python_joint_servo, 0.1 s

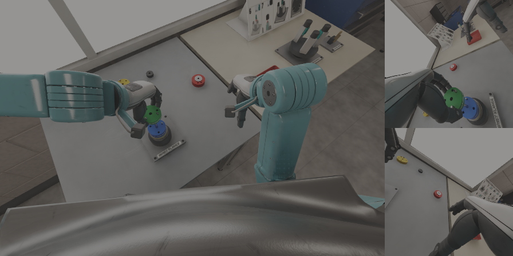R joints 13 -4 -17 144 -13 -115 7, 380 -156 961, -1 0 -100, 100 0 -1, 96, tips 15 -12 123, 21 106 124, 4 106 125. L joints 84 43 -93 140 40 -79 75, 373 86 968, 0 0 -100, -90 44 0, 51, tips 15 -14 124, 21 -79 125, 4 -80 125. Torso joints 322. Base. Camera 125 -6 1357, 44 -4 -90, -9 -100 0
right.servo_j([0.229, -0.072, -0.294, 2.509, -0.227, -2.009, 0.126])
right.gripper.move(0.096)
right.move_thumb(0.015, -0.012, 0.123)
right.move_index(0.021, 0.106, 0.124)
right.move_middle(0.004, 0.106, 0.125)
left.servo_j([1.474, 0.753, -1.617, 2.450, 0.705, -1.372, 1.310])
left.gripper.move(0.051)
left.move_thumb(0.015, -0.014, 0.124)
left.move_index(0.021, -0.079, 0.125)
left.move_middle(0.004, -0.080, 0.125)
torso.move(0.322)
base.move(0.000, 0.000, 0.000)

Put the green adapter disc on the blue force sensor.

left.servo_j([1.462, 0.742, -1.622, 2.445, 0.687, -1.381, 1.325])
left.gripper.move(0.036)
left.move_thumb(0.017, -0.040, 0.119)
left.move_index(0.020, -0.062, 0.122)
left.move_middle(0.005, -0.071, 0.123)
